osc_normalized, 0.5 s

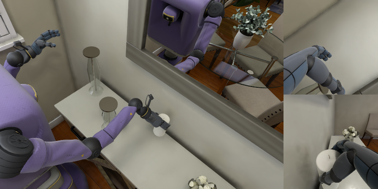R 650 -434 178, 63 -13 -77, -21 -98 -1, 65, tips 17 2 106, 26 82 106, 7 82 106. L 462 165 471, 73 -66 17, -67 -74 0, 83, tips 17 11 104, 26 -92 107, 7 -92 107. Camera 89 -651 1077, 53 36 -77, 65 -75 10

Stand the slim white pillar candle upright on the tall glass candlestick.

[0.001, 0.002, 0.076, 0.000, 0.000, 0.000, -0.22, 0.000, 0.000, 0.000, 0.000, 0.000, 0.000, 0.000, 0.000, 0.000, 0.000, 0.000, 0.000, 0.000, 0.000, 0.000, -1.00, 0.000, 0.000, 0.000, 0.000, 0.000, 0.000, 0.000, 0.000, 0.000]
